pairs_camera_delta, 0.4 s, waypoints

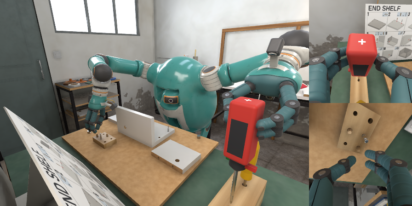R -251 105 689, -21 95 24, -27 18 -95, 16, tips 0 -17 145, 12 16 146, -12 16 146. L 155 31 277, -65 66 -36, -64 -23 73, 36, tips 0 27 145, 12 -26 146, -12 -26 146. Base. Camera 391, -3 -95 -32

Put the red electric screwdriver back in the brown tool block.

R: position x=+0 y=-1 z=+0 grip=+1 thumb thumb_x=+0 thumb_y=+0 thumb_z=+0 index index_x=+0 index_y=+1 index_z=+0 middle middle_x=+0 middle_y=-2 middle_z=-1 | L: position x=+0 y=+29 z=+12 rotation rx=+0.0 ry=+0.3 rz=+0.1 grip=-14 thumb thumb_x=+0 thumb_y=-31 thumb_z=-14 index index_x=+0 index_y=+24 index_z=-8 middle middle_x=+0 middle_y=+25 middle_z=-9 | base forward=+0 left=+0 turn_left=+0.0
